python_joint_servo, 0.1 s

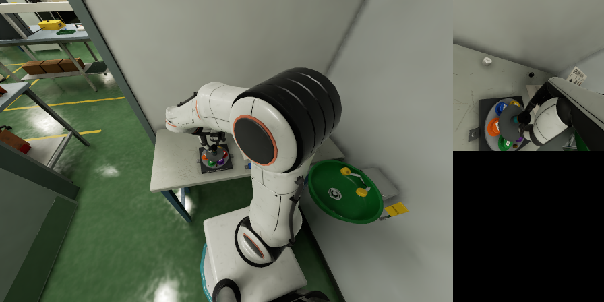R joints -25 6 122 -65 72 77, 505 57 113, -16 -12 -98, 63 -77 -1, 18, tips 21 39 177, 22 93 178, 9 64 89, -14 61 80, -31 59 72. Torso joints 518. Base. Head -16 52. Camera 13 136 717, 58 -17 -79, -28 -96 0
arm.servo_j([-0.430, 0.104, 2.127, -1.128, 1.257, 1.344])
arm.gripper.move(0.018)
arm.move_thumb(0.021, 0.039, 0.177)
arm.move_index(0.022, 0.093, 0.178)
arm.move_middle(0.009, 0.064, 0.089)
arm.move_ring(-0.014, 0.061, 0.080)
arm.move_little(-0.031, 0.059, 0.072)
torso.move(0.518)
base.move(0.000, 0.000, 0.000)
head.move(-0.287, 0.915)

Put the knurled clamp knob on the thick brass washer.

arm.gripper.move(0.028)
arm.move_thumb(0.021, 0.032, 0.177)
arm.move_index(0.022, 0.100, 0.178)
arm.move_middle(0.009, 0.063, 0.096)
arm.move_ring(-0.014, 0.061, 0.085)
arm.move_little(-0.031, 0.057, 0.077)
base.move(0.000, 0.000, 0.001)
